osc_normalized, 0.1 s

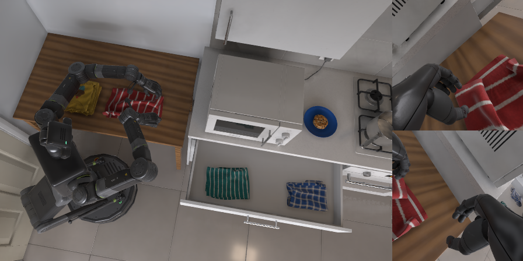R 518 -25 933, 0 0 -100, 97 -26 0, 35, tips 16 22 125, 24 72 125, 6 72 126, -10 40 66, -22 39 59. L 622 154 856, 1 -1 -100, -68 73 -1, 35, tips 15 -22 124, 21 -72 125, 4 -72 126, -13 -73 122, -28 -75 109. Base. Camera 349 -611 2441, 22 26 -94, 84 -55 5

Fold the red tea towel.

[0.000, 0.000, 0.000, 0.000, 0.000, 0.000, 0.26, 0.000, 0.000, 0.000, 0.000, 0.000, 0.000, 0.000, 0.000, 0.000, 0.000, 0.000, 0.000, 0.000, 0.000, 0.000, 0.006, 0.001, -0.004, -0.003, -0.005, -0.005, 0.27, 0.000, 0.000, 0.000, 0.000, 0.000, 0.000, 0.000, 0.000, 0.000, 0.000, 0.000, 0.000, 0.000, 0.000, 0.000, 0.000, 0.000, 0.000]
